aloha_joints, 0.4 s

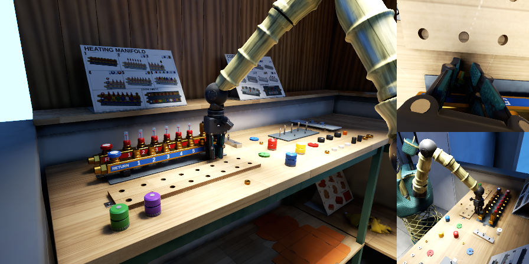R joints 164 24 -30 114 -18 -41 -138, 542 -591 912, 1 0 -100, 90 43 1, 22. Torso joints 494. Base. Camera 555 281 1218, 6 -97 -25, -100 -6 0
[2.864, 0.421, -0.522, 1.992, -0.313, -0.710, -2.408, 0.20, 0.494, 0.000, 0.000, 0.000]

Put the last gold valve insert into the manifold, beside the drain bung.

[2.883, 0.319, -0.560, 2.030, -0.241, -0.651, -2.480, 0.00, 0.494, 0.000, 0.000, 0.000]
